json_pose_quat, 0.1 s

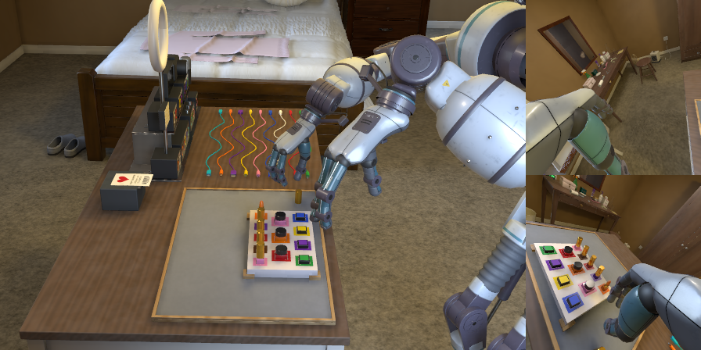R 553 -394 123, 2 0 -100, 99 13 2, 32, tips 21 32 153, 34 83 154, 9 84 155. L 749 258 431, 0 0 -100, -94 -34 0, 119, tips 22 14 152, 30 -130 154, 6 -130 154. Camera 1245 1067 962, -34 -82 -46, -93 38 2
{"right": {"position": [0.553, -0.394, 0.123], "rotation": [0.009, 0.659, 0.752, 0.007], "gripper": 0.032, "thumb": [0.021, 0.032, 0.153], "index": [0.034, 0.083, 0.154], "middle": [0.009, 0.084, 0.155]}, "left": {"position": [0.749, 0.258, 0.431], "rotation": [0.001, 0.819, -0.574, -0.001], "gripper": 0.119, "thumb": [0.022, 0.014, 0.152], "index": [0.030, -0.130, 0.154], "middle": [0.006, -0.130, 0.154]}}

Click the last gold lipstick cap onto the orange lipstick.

{"right": {"position": [0.528, -0.411, 0.117], "rotation": [0.003, 0.659, 0.752, 0.003], "index": [0.034, 0.084, 0.154]}, "left": {"position": [0.749, 0.258, 0.432], "rotation": [0.000, 0.819, -0.574, -0.001]}}
